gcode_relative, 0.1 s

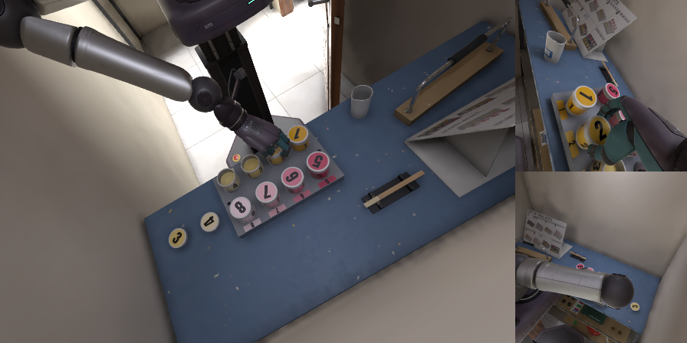R 367 -34 94, 0 1 -100, 78 63 0, 50, tips 15 15 125, 24 80 126, 6 80 125, -10 42 56, -22 41 51. Base. Camera 733 -88 697, -47 -2 -88, 43 87 -25

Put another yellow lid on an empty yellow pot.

G91 G1 X-0.3 Y-0.4 Z-2.1 A0.0 B0.0 C0.0 S35.3
